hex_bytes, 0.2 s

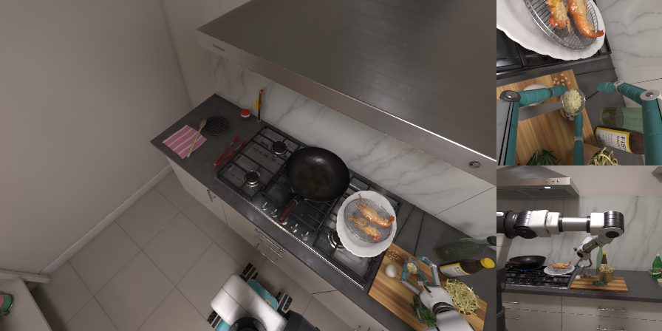R 662 943 123, 28 67 69, 93 -37 -2, 52, tips 0 -30 200, 33 19 199, -26 14 199. Base. Camera 1074, 0 84 54, 100 1 0

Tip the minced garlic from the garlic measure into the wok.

A3E7098168508377B0C97800800800800800800800800800800800800
